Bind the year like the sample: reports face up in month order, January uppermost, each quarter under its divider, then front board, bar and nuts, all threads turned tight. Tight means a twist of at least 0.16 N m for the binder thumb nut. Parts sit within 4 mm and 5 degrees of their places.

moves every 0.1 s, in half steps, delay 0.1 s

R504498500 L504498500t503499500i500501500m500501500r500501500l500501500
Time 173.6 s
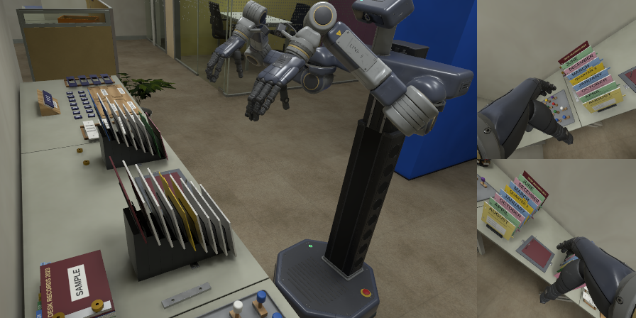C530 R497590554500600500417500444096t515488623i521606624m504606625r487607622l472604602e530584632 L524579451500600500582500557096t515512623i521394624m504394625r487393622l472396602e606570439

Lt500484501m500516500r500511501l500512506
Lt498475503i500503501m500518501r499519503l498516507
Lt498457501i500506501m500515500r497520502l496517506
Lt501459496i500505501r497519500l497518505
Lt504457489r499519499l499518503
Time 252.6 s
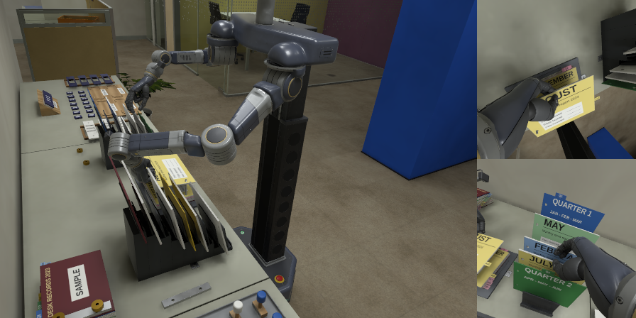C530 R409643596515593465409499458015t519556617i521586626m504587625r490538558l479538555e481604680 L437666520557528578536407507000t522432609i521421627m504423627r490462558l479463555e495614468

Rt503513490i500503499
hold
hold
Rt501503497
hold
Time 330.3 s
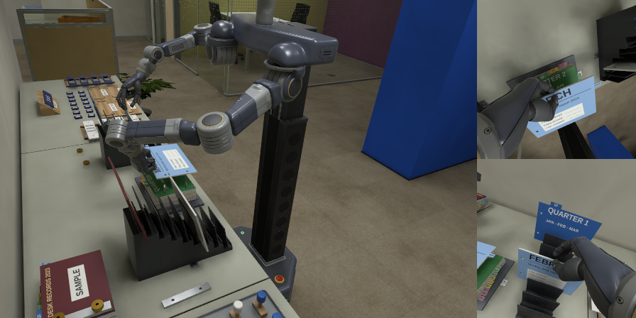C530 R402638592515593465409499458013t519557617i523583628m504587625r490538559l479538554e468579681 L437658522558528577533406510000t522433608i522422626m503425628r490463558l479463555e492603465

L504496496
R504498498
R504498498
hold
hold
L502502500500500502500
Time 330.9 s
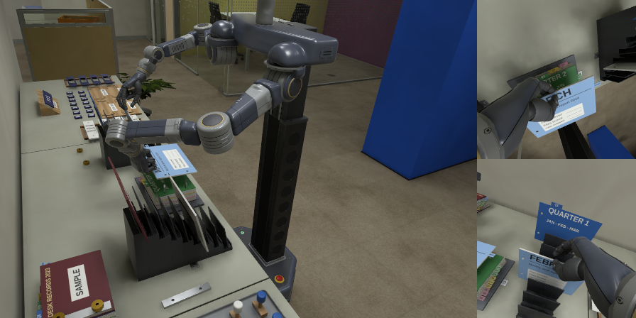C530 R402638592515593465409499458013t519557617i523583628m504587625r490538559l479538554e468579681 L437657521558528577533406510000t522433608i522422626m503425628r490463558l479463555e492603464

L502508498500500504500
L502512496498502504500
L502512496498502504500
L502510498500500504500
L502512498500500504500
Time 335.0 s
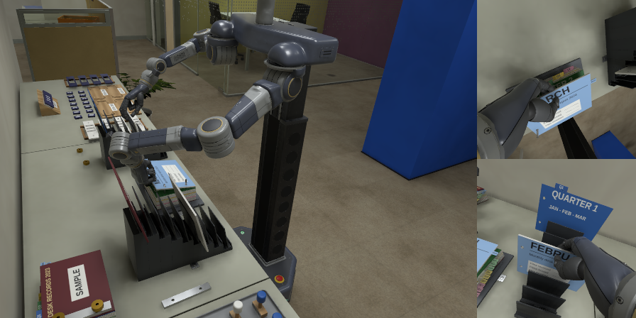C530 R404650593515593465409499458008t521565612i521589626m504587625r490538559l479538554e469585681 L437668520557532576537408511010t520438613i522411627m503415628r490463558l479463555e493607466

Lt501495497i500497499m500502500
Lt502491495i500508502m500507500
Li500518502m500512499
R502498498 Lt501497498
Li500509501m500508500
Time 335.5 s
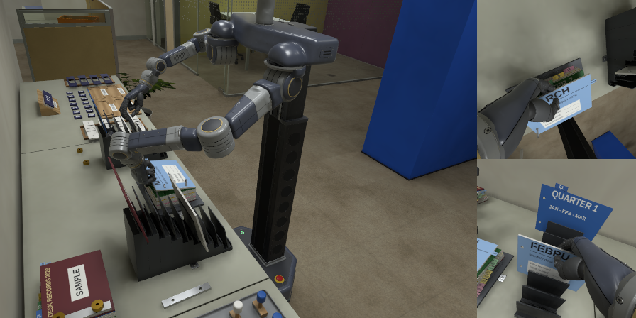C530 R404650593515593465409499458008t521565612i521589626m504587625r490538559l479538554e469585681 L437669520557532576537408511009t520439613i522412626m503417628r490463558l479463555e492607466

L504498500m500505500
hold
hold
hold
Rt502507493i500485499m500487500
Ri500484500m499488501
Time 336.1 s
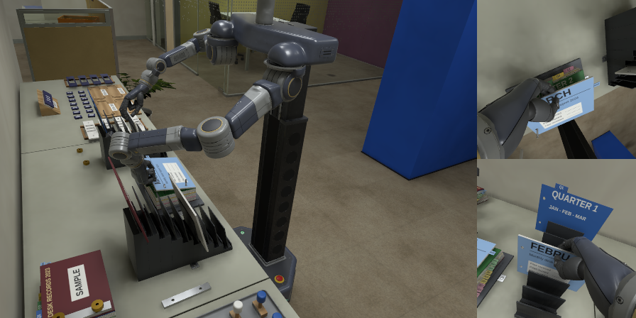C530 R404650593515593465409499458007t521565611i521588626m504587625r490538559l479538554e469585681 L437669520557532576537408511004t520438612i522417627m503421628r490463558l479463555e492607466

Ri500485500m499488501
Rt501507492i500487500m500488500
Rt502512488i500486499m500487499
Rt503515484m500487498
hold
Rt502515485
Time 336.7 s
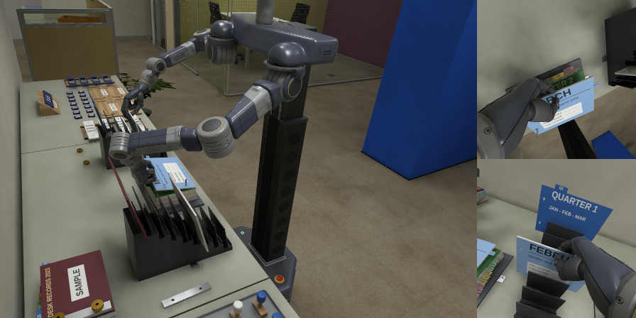C530 R403650593514593465409498458000t522566608i522577626m503576627r490538559l479538554e469585681 L437669520557532576537408511004t520438612i522417627m503421628r490463558l479463555e492607466

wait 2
R500476498500498500500 L492496494496500506500
R496448494 L480496488494500512500
R494422484e482456494 L474494486492500516500e496496502
R496412472502500498500e472444490 L476494484492498516500e496486496
R507424454506498490500e450436475 L476492484492500518500
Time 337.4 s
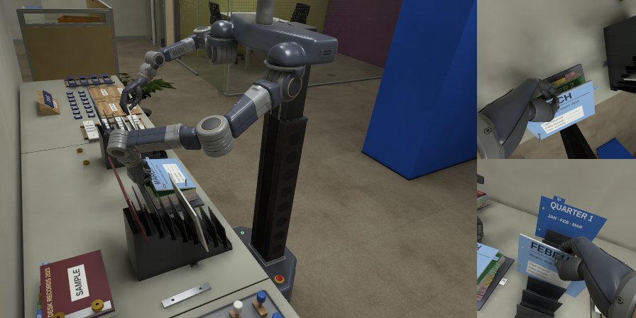C530 R402641591514593465410498457000t522567608i522578626m503575627r490538559l479538554e468580680 L433668518555539574544411514004t520438612i522417627m503421628r490463558l479463555e492607466

R519448438510498480500 L478488484492500518500
R527478430512500472500 L488466486490500522500
R531500431515500468500 L498444484486500526500t499502502
R533508433515498468500 L510432478484498530500t499504504e541454453
R535510433517498468500e415506433 L523430466483498532500t499505504e557450447
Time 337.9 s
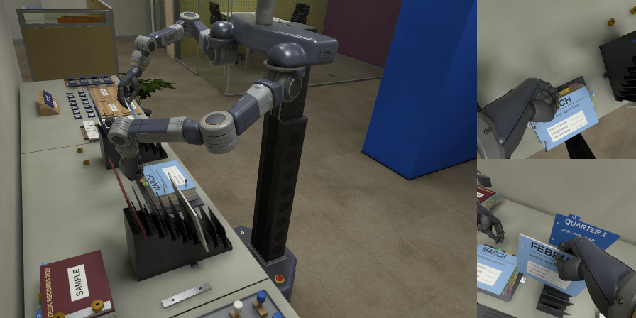C530 R408630576533591475412520457000t522567608i522578626m503575627r490538559l479538554e450566670 L427662514545556569560423523003t520438613i522417627m503423627r490463558l479463555e495600460

R535512433517498468500 L541438449484498530500
R535512433515498466500e425526421 L555448433484496526500
R535512433517498466500e431534417 L563456425486496524500t499501501
R535512431517498468500 L567460423486496522500
R535512433517500468500 L567462423486496522500e610482474
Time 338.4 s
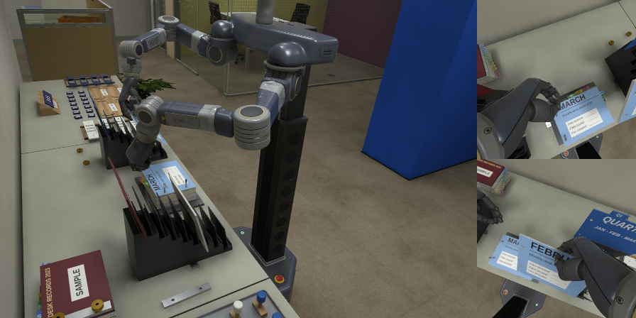C530 R418633558561578489424553462000t522567608i522578626m503575627r490538559l479538554e429570650 L438647498525576559577447536008t519443617i522417627m503423627r490463558l479463555e518589446

R533512435517500468500 L565462423486498522500e610478484
R533516435515498468500 L563462425486498524500
R535524435517498468500 L565462425486496524500
R535536433519500468500 L565464425484496522500e614500516
R535550433518500470500 L563464425484496522500e610500524
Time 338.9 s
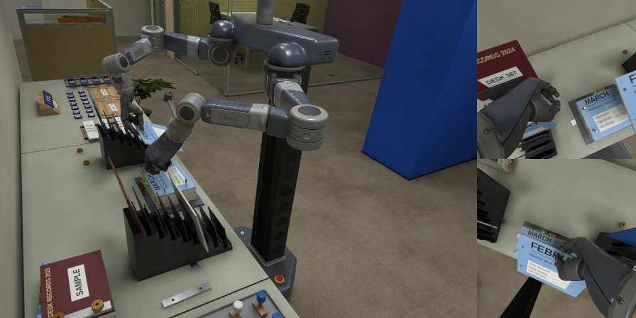C530 R428637539582557501446579472000t522567608i522578626m503575627r490538559l479538554e418577624 L454637476504588548585471545008t518443617i522417627m503423627r490463558l479463555e551585442

R533568439518500474500e498554394 L563464425486496522500e607508534
R529574446518502480500e508552400 L563468427486496522500e599522542
R523562462514502486500e513542422 L561490437488496520500e589532547
R516552478510502492500e513534446 L557522453490496516500e573546549
R508526490504500496500 L538538477494498510500e543540537
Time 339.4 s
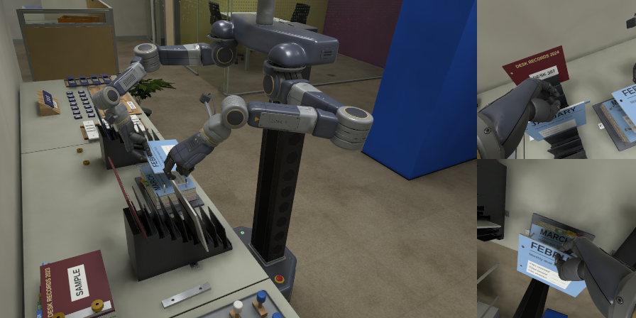C530 R436654523593536508465593487000t522567608i522578626m503575627r490538559l479538554e418590597 L471630455484592535586496551008t518443617i522417627m503423627r490463558l479463555e581589453

R502506498 L520542496e518532520
L508526504498500500500
L502508504
R500498504
hold
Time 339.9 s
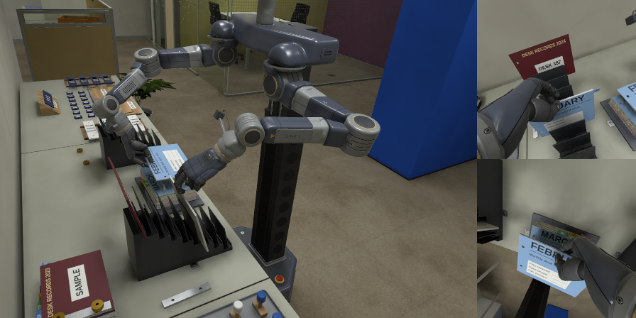C530 R437657522594534509467594489000t522567608i522578626m503575627r490538559l479538554e419593594 L476638452479593532586501552008t518443617i522417627m503423627r490463558l479463555e587596459

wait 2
R500498504 L500498504
hold
R500498504
L500500504
hold
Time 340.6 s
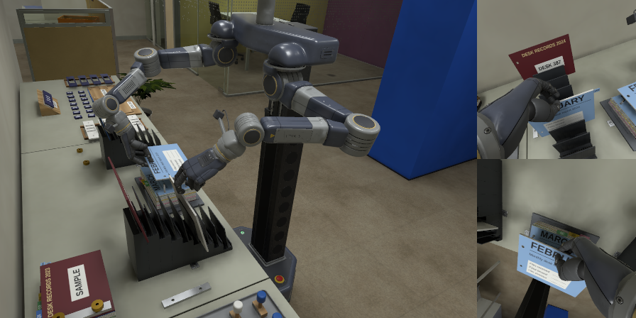C530 R437657522594534509467594489000t522567608i522578626m503575627r490538559l479538554e419593594 L476638452480593532586501552008t518443617i522417627m503423627r490463558l479463555e587596459

hold
R500508504498500502500
R498516506496500504500
R498518506494500502500
R498516504496500502500
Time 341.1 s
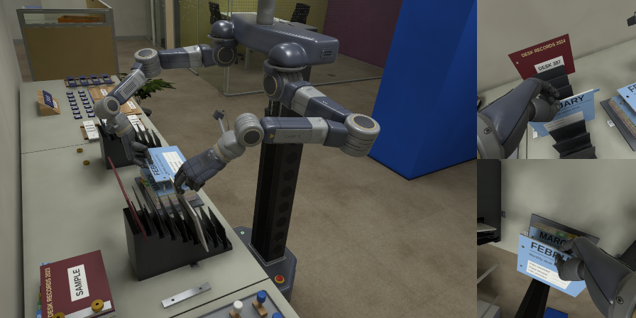C530 R436660522593536508465593487000t522567608i522578626m503575627r490538559l479538554e419593595 L476638452480593532586501552008t518443617i522417627m503423627r490463558l479463555e587596459

R500514504498500502500
R502514502
R502512502
R500512502
R500512504
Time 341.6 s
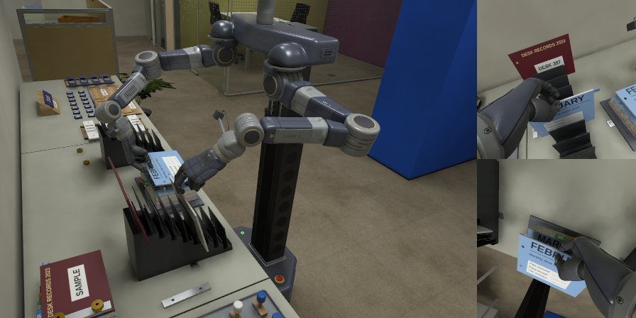C530 R436664522593537508465592485000t522567608i522578626m503575627r490538559l479538554e419596595 L476638452480593532586501552008t518443617i522417627m503423627r490463558l479463555e587596459

R502512504
R502512504
R502512502
hold
hold
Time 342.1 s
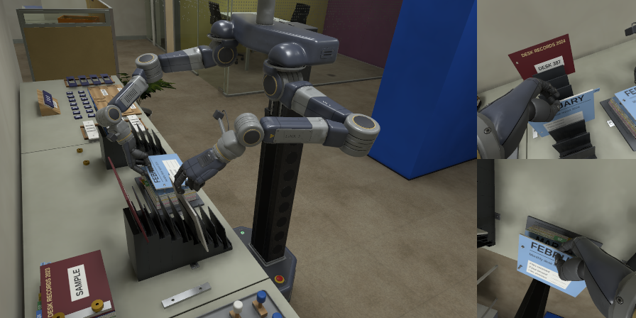C530 R436667523593537508465592485000t522567608i522578626m503575627r490538559l479538554e420598595 L476638452480593532586501552008t518443617i522417627m503423627r490463558l479463555e587596459

hold
Rt498494505i500514500m500514500
Rt497491507i500519499m500515500
Rt497488508i500519498m500515500
Rt499496502i500517496m500508499
R500500504t501503498i500505499m500499500
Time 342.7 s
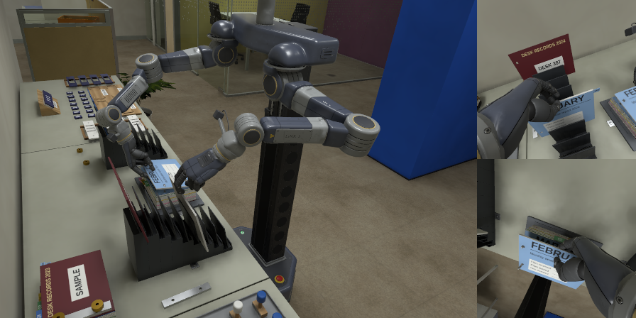C530 R436667523593537508465592485018t519559614i522596626m503589628r490538559l479538554e420598595 L476638452480593532586501552008t518443617i522417627m503423627r490463558l479463555e587596459

Rt502506496i500494501m500494500
Ri500492501m500490500
Ri500493501m500492500
R502498502t500501499m500493500
hold
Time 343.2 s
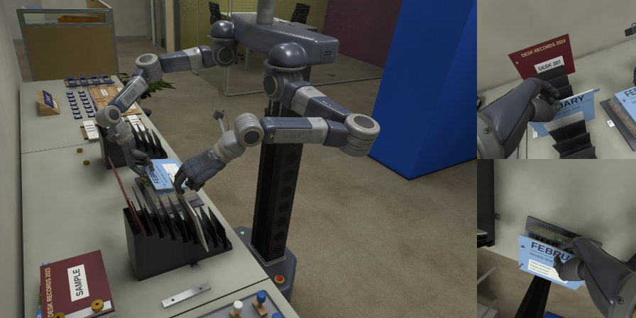C530 R436668523593537508465592485010t521563611i522592626m503584628r490538559l479538554e420598595 L476638452480593532586501552008t518443617i522417627m503423627r490463558l479463555e587596459

Rm499499500
Rm499503500
Rm500507500 Lt502492494i499497498m501494497
Rm501508500 Li499495498m501492497
Ri500499500m502506499 Li499495499m501492499
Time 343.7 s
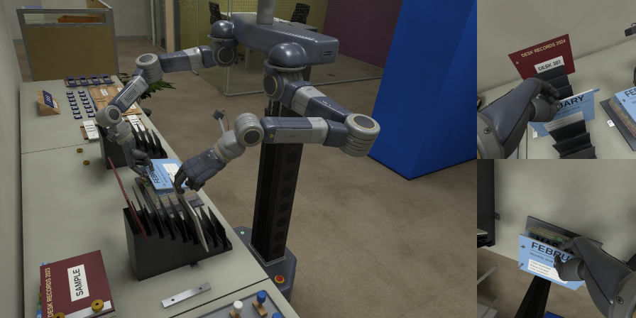C530 R436668523593537508465592485010t521564611i522591626m502586628r490538559l479538554e420598595 L476638452480593532586501552008t519442616i522417627m503422627r490463558l479463555e587596459

Ri500497500m501500500 Li500496500m500495500
Ri500496500m500496500
Ri500496500m499492500
Ri500496500m499495500
Rm500499500
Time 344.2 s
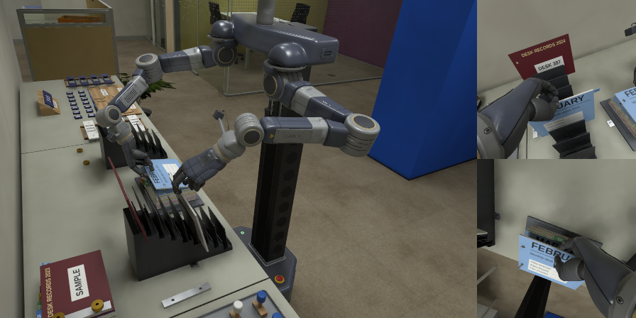C530 R436668523593537508465592486008t521564611i522589626m503586628r490538559l479538554e420598595 L476638452480593532586501552008t520435611i521411626m504414625r490463558l479463555e587596459

Rm500501500
Rm500503500
Rm500502500
Rm500501500
Rm500499500
L502500504
L504514504
L506528504
L506530502
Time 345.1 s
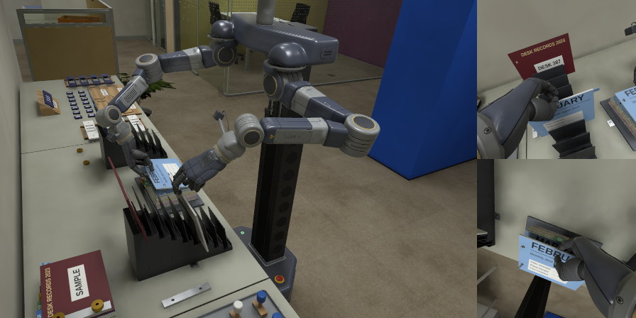C530 R436668523593537508465592486007t521564611i522587626m503586628r490538559l479538554e420598595 L476639452480593532586501552008t520435611i521411626m504413625r490463558l479463555e587597459

L506526504
L506524506
L506524506498502500500
L504522504
L502518502e498504500
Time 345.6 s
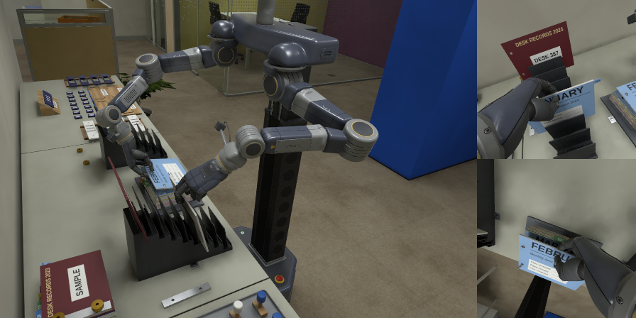C530 R436668523593537508465592486007t521564611i522587626m503586628r490538559l479538554e420598595 L477647453480593532586501551008t520435611i521411626m504413625r490463558l479463555e589602462

L502510502
hold
hold
hold
Lt502493493i500514500m500513500
Li500516500m500513501
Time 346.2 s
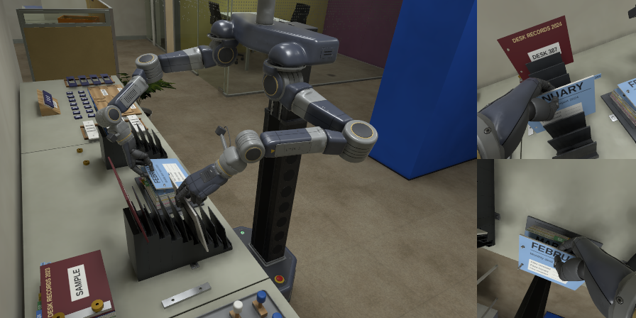C530 R436668523593537508465592486007t521564611i522587626m503586628r490538559l479538554e420598595 L478650453480593531586501551008t520435611i521411626m504413625r490463558l479463555e589603462

Lt502494495i500515500m500513501
Lt502493494i500514500m500513500
Lt503489490i500515499m500515498
Lt503485486
Lm500512497
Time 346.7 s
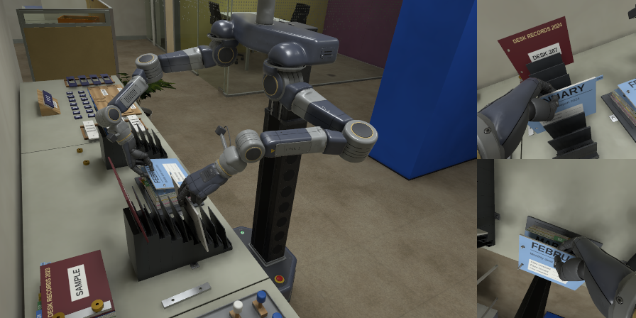C530 R436668523593537508465592486007t521564611i522587626m503586628r490538559l479538554e420598595 L478650453479593531586502551000t522433609i522422627m504424628r490463558l479463555e589603462

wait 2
R490496496496500508500 L496476502
R478496490492500514500 L490448500502500500500
R472494488492500516500e498482498 L480420504
R472494490492500516500e496482494 L474408516502500498500
R474494490492500516500 L465424537506500488500
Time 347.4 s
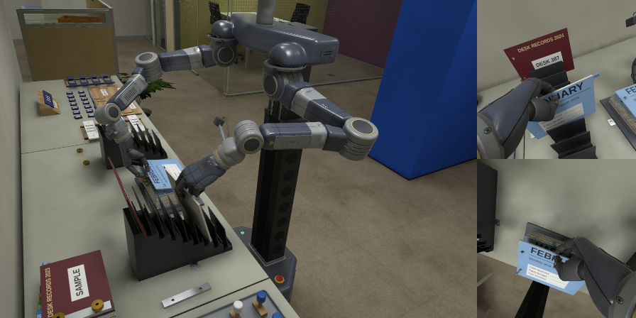C530 R432667520589544506457589482007t521564611i522586626m503586628r490538559l479538554e420596595 L475640452479592532586502551000t522433609i521422627m503425627r490463558l479463555e587598459

R474486492490500518500 L457452557512500478500r500499501e425432443
R480462498488500524500t500500501 L455478567516500472500t502485486e405432444
R486440508486500528500t499497504m501500499e487446548 L459494571519502468500
R484422520484500530500t498495505m501501499e489432560 L461500573519502466500t501485486e391466462
R476410530484500530500t498495504m501501498e495430564 L461502571519502466500r499500500e388478472
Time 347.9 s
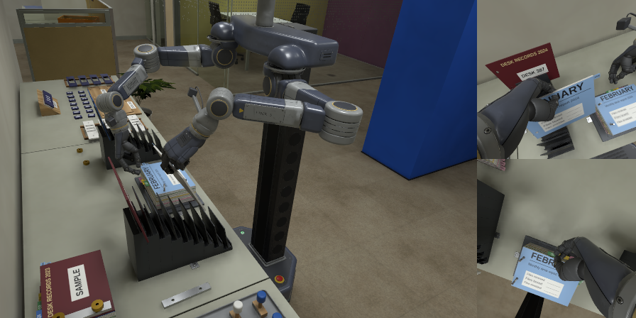C530 R425660518579562501441576473007t521563612i522586626m503585627r490538559l479538554e417588601 L465629467499590543584477549000t522433609i521422627m503425627r490462559l479462555e566581446

R467414543486500526500t499496503e501440570 L463506571519502468500e386484484
R457414551488500522500e507446570 L461504571517500468500e388488492
R453418555490502518500t500498501e513454568 L461504571519500468500e386494500
R451420555490500516500e517458564 L461506571519502468500e388498508
R453420555492500516500 L461506571519502468500e392508518
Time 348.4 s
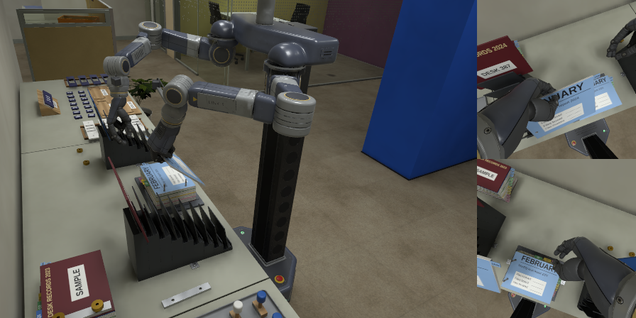C530 R416639528563577492426557465014t519557617i522586626m504586625r490538559l479538554e418570620 L456630485524579557574447542000t522433609i521422627m503425627r490462559l479462555e536577442

R455420555492500516500e519482560 L463508571519502468500e396514528
R453424557490500518500e517516562 L463514569519502468500e397520532
R449428561490500520500e517526560 L463526569521502468500e403530540
R445434565490500520500e519528556 L465548569520500470500
R443444569488500520500e521532554 L467568563520500472500
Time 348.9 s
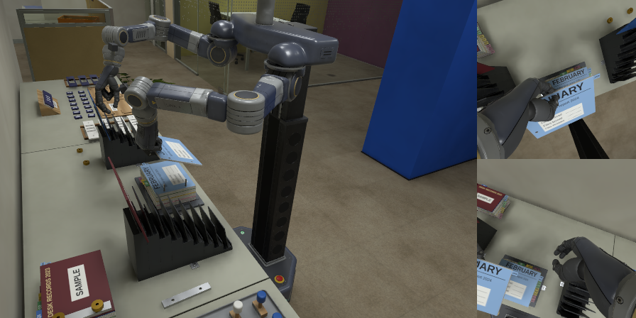C530 R400616544547587484416538461014t519556617i522586626m504586625r490538559l479538554e424568638 L445633507548553570551418527000t522433609i521422627m503425627r490462559l479463555e508581450

R439456573488500522500e527526556 L473584552518502478500
R437468575488500526500e531520555 L481588540516502484500
R435482575488502526500e533526553 L488576528512500490500
R439496575486502524500e533538549 L494554518508498494500
R451522567488500522500 L498528508
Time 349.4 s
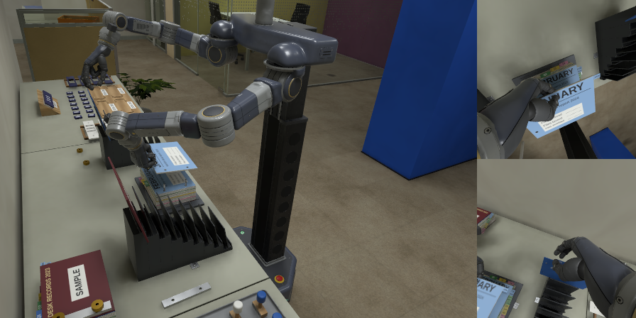C530 R381606564527592473410514458014t519556617i522586626m504586625r490538559l479538554e432575654 L438654520558531576534407512000t522433609i521422627m503425627r490462559l479463555e492597462

R465544555492500518500
R485552534496500512500
R502548514
R508528504 L504498498
hold
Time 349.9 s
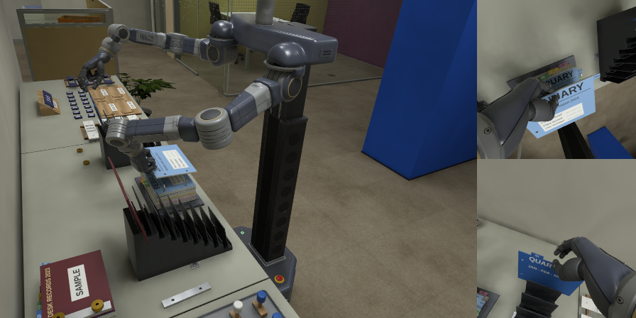C530 R372616576515593466410499457014t519556617i522586626m504586625r490538559l479538554e440588663 L437657522557529577533406511000t522433609i521422627m503425627r490462559l479463555e491600464

hold
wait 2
R504498498
R504498496 L504498498
Re498496498
hold
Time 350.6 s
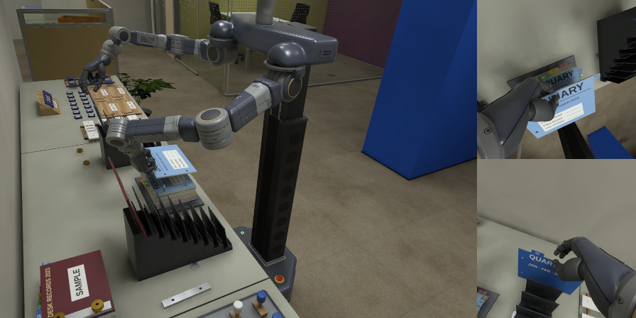C530 R372618577515593466409499458014t519556617i522586626m504586625r490538559l479538554e440588663 L437657522557529577533406511000t522433609i521422627m503425627r490462559l479463555e491600464

hold
hold
R504498498 L502502496502500502500
L502506494502500504500
L502510494502500504500
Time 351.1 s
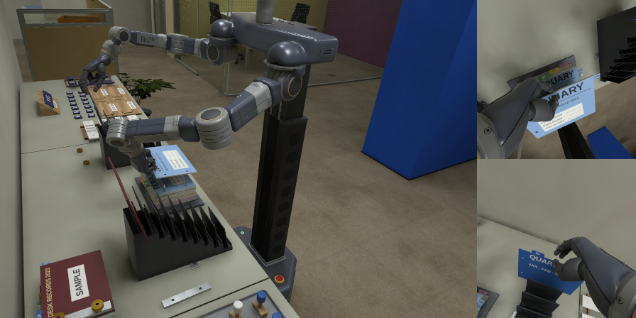C530 R373618576515593466409499458014t519556617i522586626m504586625r490538559l479538554e440588663 L437658521557529577534406510000t522433609i521422627m503425627r490462559l479463555e492600464

L502510494502502504500
L502510494502500504500
L502510498502500504500
L502512498
L502512498
